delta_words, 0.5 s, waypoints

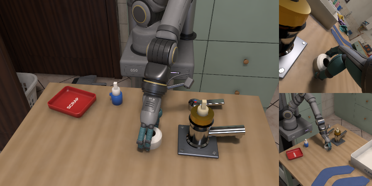R 17 499 431, 0 100 0, -39 0 -92, 59, tips 13 3 105, 18 75 105, 3 75 105. Camera 516, -2 63 77, 100 3 0

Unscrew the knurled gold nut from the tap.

R right 43 up 91 near 2 cw 7 open 11t500495500i500506500m500505500
